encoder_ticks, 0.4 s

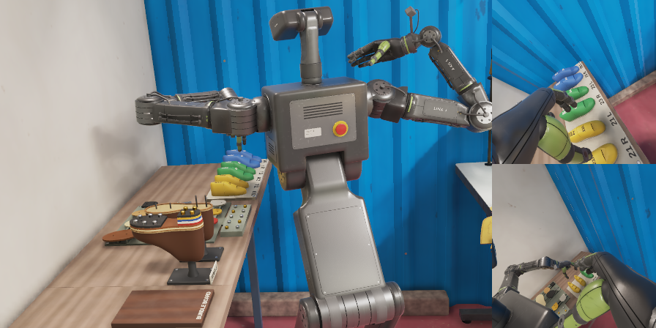R joints 131 118 -57 139 -21 71 -117, 130 -208 485, -11 91 -40, 98 16 8, 96, tips 15 -12 123, 21 106 124, 4 106 125, -13 107 122, -28 104 102. L joints 99 60 -98 134 60 -68 64, 414 164 187, 1 0 -100, -96 29 0, 74, tips 15 -2 125, 24 -91 126, 6 -91 125, -10 -41 65, -21 -39 59. Torso joints 460. Base. Camera -1520 502 694, 94 -17 -29, -20 -97 -9
3534,3386,1398,3627,1807,2860,722,96,15,-12,123,21,106,124,4,106,125,-13,107,122,-28,104,102,3180,2731,932,3570,2735,1276,2777,74,15,-2,125,24,-91,126,6,-91,125,-10,-41,65,-21,-39,59,460,0,0,2048

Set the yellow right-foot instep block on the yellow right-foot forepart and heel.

3534,3385,1398,3627,1807,2859,722,96,15,-12,123,21,106,124,4,106,125,-13,107,122,-28,104,102,3185,2724,938,3566,2744,1270,2777,74,15,-2,125,24,-91,126,6,-91,125,-10,-40,65,-21,-38,59,460,0,0,2048
